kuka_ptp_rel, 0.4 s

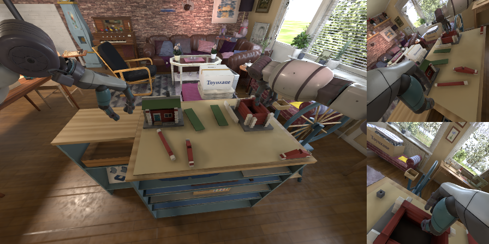R joints 107 54 -82 77 50 -104 109, 814 -560 980, -1 0 -100, -2 -100 0, 31, tips 21 32 153, 30 83 155, 6 83 155. L joints 114 66 -73 127 84 -68 23, 602 175 1132, 0 0 -100, -76 65 0, 31, tips 21 -32 153, 30 -83 155, 6 -83 155. Torso joints 452. Base. Head -6 42. Camera 213 -9 1415, 74 -8 -67, -11 -99 0

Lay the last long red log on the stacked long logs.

R: PTP_REL {A1 1.49, A2 3.55, A3 -0.99, A4 11.48, A5 -0.24, A6 3.97, A7 -7.63}
R: GRIP(30.7)
L: PTP_REL {A1 -0.14, A2 0.00, A3 -0.10, A4 -0.01, A5 -0.10, A6 0.10, A7 0.00}
L: GRIP(30.7)
SET_torso({t1 1.0})
